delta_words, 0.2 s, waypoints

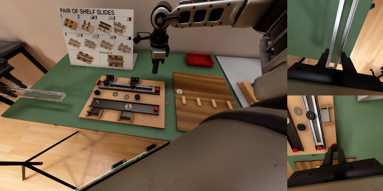R 56 308 377, 0 100 0, -1 0 100, 15. L -529 314 251, 0 100 0, -13 0 -99, 38. Base. Head -25 54. Camera 391, 0 81 58, 100 0 0

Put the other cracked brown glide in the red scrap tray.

R right 47 away 26 cw 13 close 3 L right 0 tipaway 0 close 8 B500500500 E500500
